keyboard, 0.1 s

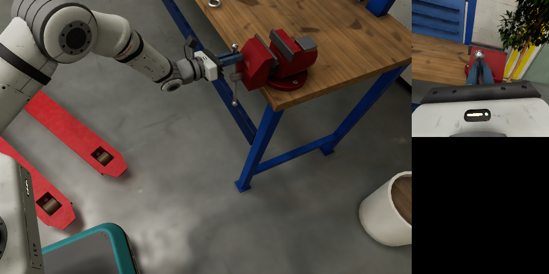R 121 583 653, 91 0 42, 41 -29 -87, 12. Camera 1597, 4 85 52, 100 -4 0

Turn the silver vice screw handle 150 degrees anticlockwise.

> a2 f2 w4 k4 l2 x12
